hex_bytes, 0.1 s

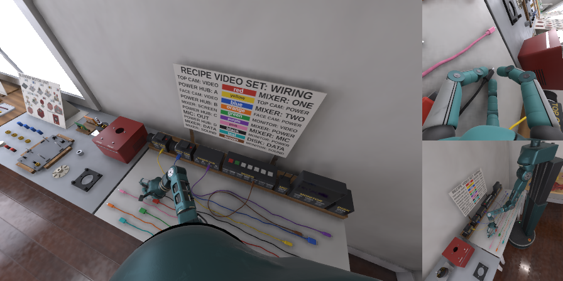R -339 770 347, -79 51 33, 10 -42 90, 20, tips 0 -19 152, 16 9 152, -16 9 153. Base. Head -18 50. Camera 794, 0 76 65, 100 0 0

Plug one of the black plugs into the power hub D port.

7F47F980B800800800DCC800800800800800800800800800800800800800800
